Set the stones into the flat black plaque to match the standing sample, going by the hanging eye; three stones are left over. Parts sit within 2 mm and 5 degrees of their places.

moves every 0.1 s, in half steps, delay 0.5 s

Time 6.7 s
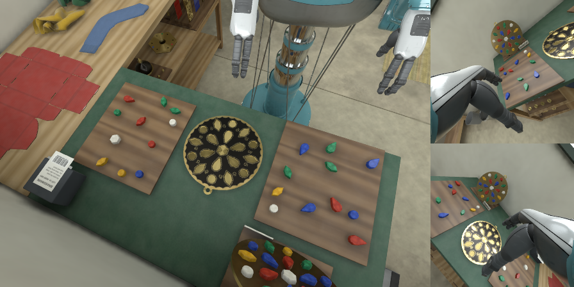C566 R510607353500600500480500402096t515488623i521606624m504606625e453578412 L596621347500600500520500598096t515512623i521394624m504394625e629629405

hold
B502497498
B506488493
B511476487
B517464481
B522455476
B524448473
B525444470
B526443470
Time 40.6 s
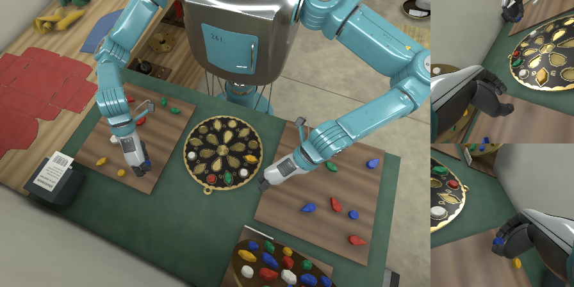C566 R435669308499600500515500401018t515528624i521561625m504562625e402642395 L533669290500600500587500550034t515478624i521429625m504429625e613618339

R595514571502512500500 L615502449500484500500
R577524560500508500500 L602504455500486498500
R552530541500506500500e528522499 L578506466500488498500
R529526523 L551504478500492500500
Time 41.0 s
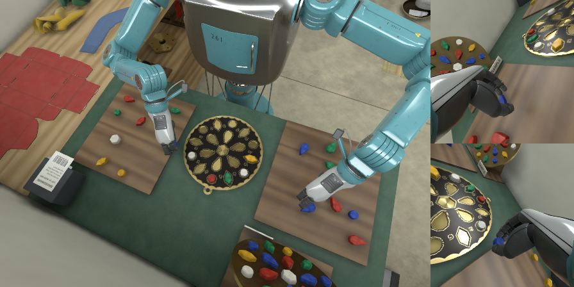C566 R456669325500600500506500400018t515529624i521561625m504562625e405648396 L558669279500600500580500560034t515478624i521429625m504429625e622615347

R513518511 L527502487
Rt500506498i500497499m501497499 L510502494500498498500
R500502500502500498500
hold
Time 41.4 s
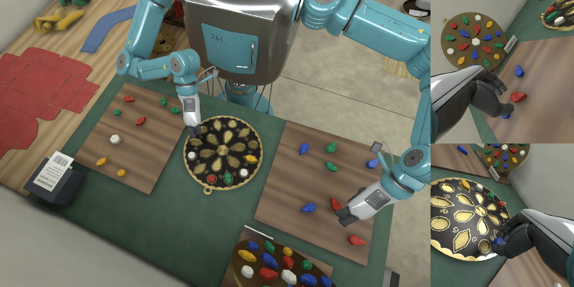C566 R474673339500600500498500400018t515529624i521561625m504562625e415655394 L581670269500600501573500569034t515478624i521429625m504429625e624614350

hold
R500502498 L500512500498496500500
R500506496498500502500 L500524502498494500500
R500510498 L500532502
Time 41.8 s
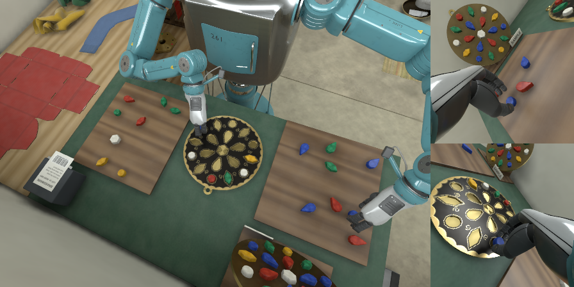C566 R476676341500600500497500400018t515529624i521561625m504562626e417657394 L586670267500600501571499571034t515478624i521429625m504429625e624614350

R500514500 L500530500500498500500
R500510500
L500506500
hold
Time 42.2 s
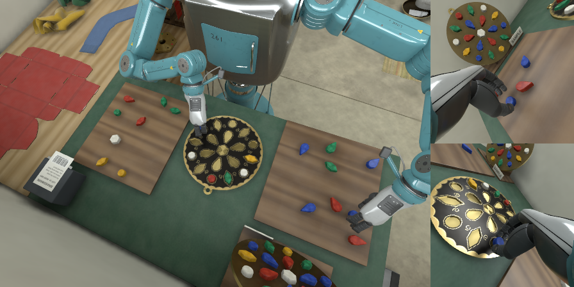C566 R476676341500600501497501400018t515528624i521561625m504562626e417657394 L586672267500600500569500572034t515478624i521429625m504429625e624614350

hold
Rt500503499i500498499m500499499 L502500498t500495500i500504500m500505500
Rt501500500i500499500m500499500
Rt500499500i500501500m500501500 L502500498i500505500m500505500
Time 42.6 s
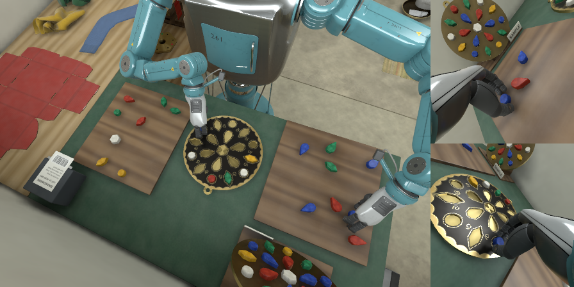C566 R476678340500600500497500400018t515528624i521561625m505562625e417658395 L586677267500600500568500573034t515478624i521429625m504429625e624616350

Rt500498500i500502500m500502500 Lt500496500i500505500m500505500
Rt500498500i500503500m500503500 Lt500496500i500505500m500505500
Rt500497500i500503500m500503500 Lt500496500i500505500m500505500
Rt500491500i500510500m500511500 Lt500501500i500503500m500501500
R500500500t500488500i500511500m500512500 Lt500496499i500502499m500501499
R500490500t500488500 Lt500491497i500503498m500502498
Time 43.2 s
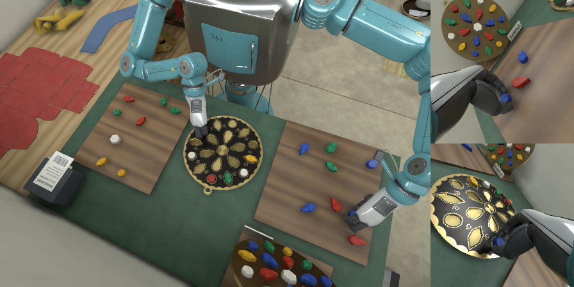C566 R476678340500600500497500400020t515527624i521562625m504562625e417658395 L586677267500600500568500573025t515473624i521433625m504434625e624616350

R498476500t500494500i500505500m500506500 L500500500t501488497i500505498m500503498
R488462497t500502500m500501500 L500490500
R474458497500498500500m500499500 L498480502m500504499
R452468496500496500500 L488468509500504500500
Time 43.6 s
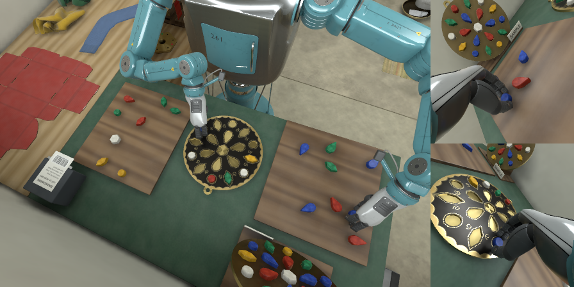C566 R476678340500600500497500400028t515524624i521566625m504567625e417658395 L586677267500600500568500573020t515472625i521438626m504437626e624616350

R432482493500496500500 L475466523500510500500
R416492492500496500500 L452472542500520500500
R410498492502494500500 L431486559500528500500
R408500492502494500500 L416494572500532500500
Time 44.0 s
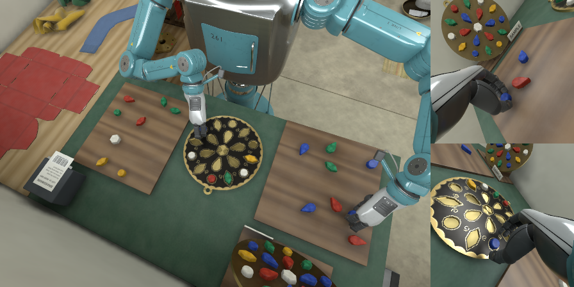C566 R476673340500600500497500400047t515514624i521575625m504577625e416656394 L586676267500600500568500573018t515470624i522437625m504437625e624615350

R406500489500494500500e441476555 L408498580502536500500
R406500489500494500500 L406500584502538500500
R406500491500494500500 L406500584502538502500
R408500492500494500500 L406500584502536502500
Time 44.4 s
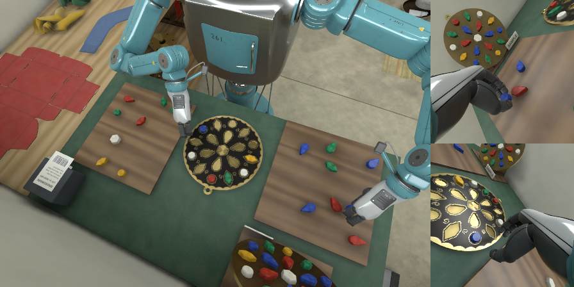C566 R463669339500600500500500400043t515518624i521576625m504576625e407653399 L581670272500600500574500568018t515470624i522438625m504437625e625614352

R408500492500494500500 L404500583502536502500e485504477
R406500489500494500500 L404500583502538500500
R406502489500494500500 L406500582500538500500
R408502492500494500500 L406504582502536500500
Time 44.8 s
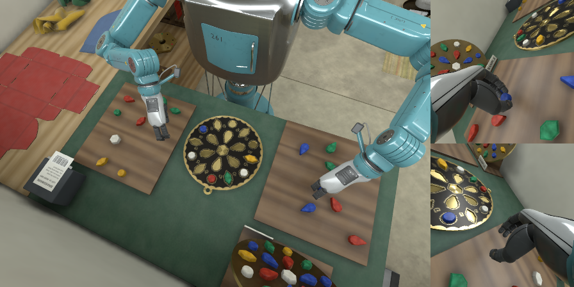C566 R443669337500600501505501400043t515518624i521576625m504576625e395648410 L562669288501600500588499547018t515470624i522438625m504437625e627613354

R408502492498494500500 L410508578502534502500
R416502492498496500500 L425518566502530502500
R428506493500496500500 L441528553500524500500
R450506494 L464528532500514500500
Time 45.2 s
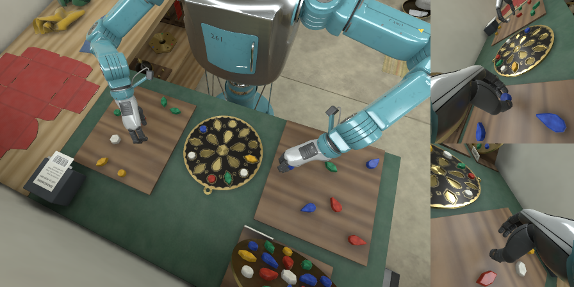C566 R424669335500600501509501400043t515518624i521576625m504576625e388644419 L542669305500600500597500523018t515470624i522438625m504437625e624614350

R470504497 L481522515500508502500
R488502499 L494512506
R496500500
hold
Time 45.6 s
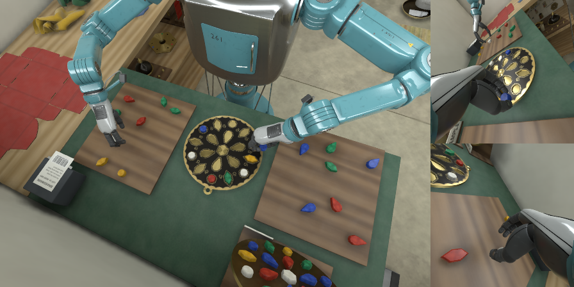C566 R405669333500600500514500401043t515518624i521576625m504576625e385640424 L524671321500600500600500498018t515470624i522438625m504437625e616619341

hold
hold
R504512500500502500500 L500502500
R506526500498504500500 L500506500
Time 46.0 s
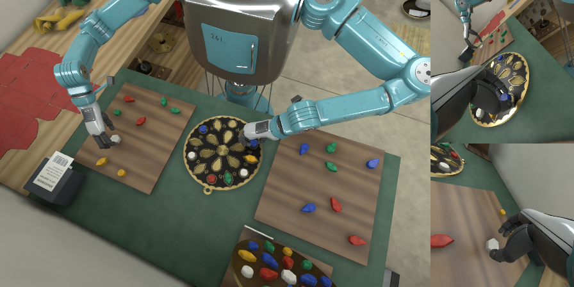C566 R398670333500600501515501401043t515518624i521576625m504576625e384639425 L519676325500600500600500491018t516470624i522438625m504437625e612622338

R504534500 L500510500
R500530502500502500500 L502512498e498496498
R500518500 L500510500
hold
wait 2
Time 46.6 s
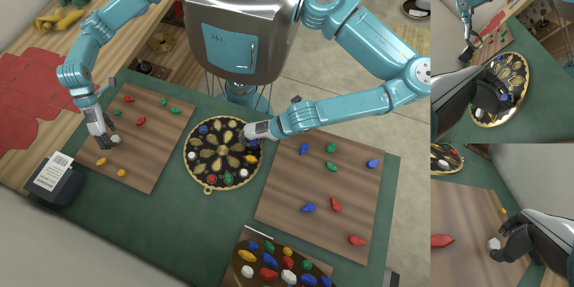C566 R399673332500600500514500401043t515518624i521576625m504576625e385640425 L519676325500600500600500491018t516470624i522438625m504437625e612622338

R498500500t500504500i500496500m500495500 Lt500496499i499503499m500502499
R496500500 Lt501500500i500501500m500501500
Rt500504500i500496500m500495500 Lt500501500i500499500m500499500
R498500500t500504500i500496500m500495500 Lt500502500i500498500m500498500
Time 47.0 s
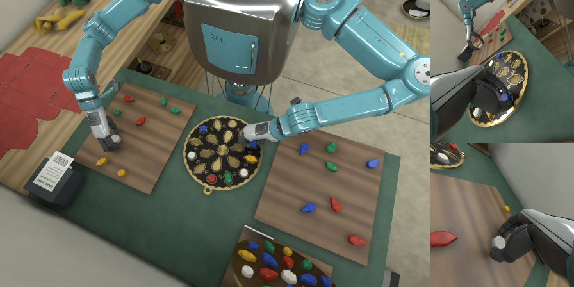C566 R399677333500600500513500401043t515518624i521576625m504576625e385642426 L519678325500600500600500491017t516470624i522438625m504437625e612622338

Ri500496500m500495500 Lt500502500i500497500m500497500
Rt500503500i500496500m500495500 Lt500503500i500497500m500497500
Rt500504500i500496500m500495500 Lt500507500i500494500m500492500
Rt500499500i500496500m499500500 L502500498t499508500m501491500
Ri500499500 L502488498t499508500
